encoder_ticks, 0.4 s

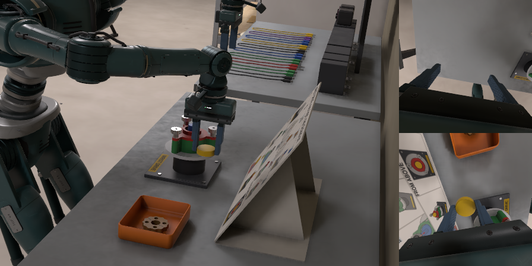R joints 92 33 -97 85 -87 85 -39, 520 -159 951, -1 0 -100, -100 -1 1, 43. L joints 112 66 -102 101 -80 97 -145, 440 352 1062, 0 0 -100, 0 -100 0, 110. Torso joints 404. Base. Camera 841 -1533 1540, -22 90 -37, 96 27 8
3097,2423,946,3014,1055,3010,1604,43,3326,2800,891,3197,1143,3151,395,110,404,0,0,2048

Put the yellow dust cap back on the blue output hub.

3130,2387,977,3060,1082,3057,1340,35,3326,2801,891,3198,1143,3151,395,110,404,0,0,2048
